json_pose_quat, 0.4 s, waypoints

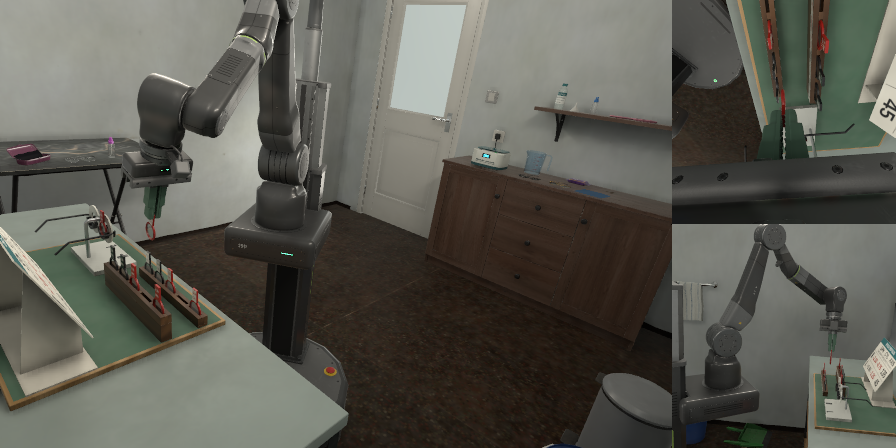R 484 -139 1010, -15 -24 -96, 83 -55 0, 3. Camera 1190 300 1311, -93 -11 -35, -16 98 12
{"arm": {"position": [0.484, -0.139, 1.010], "rotation": [0.069, 0.873, 0.467, -0.125], "gripper": 0.003}}

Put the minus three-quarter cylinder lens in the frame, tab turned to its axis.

{"arm": {"position": [0.432, -0.250, 1.028], "rotation": [0.141, 0.840, 0.452, -0.265], "gripper": 0.000}}
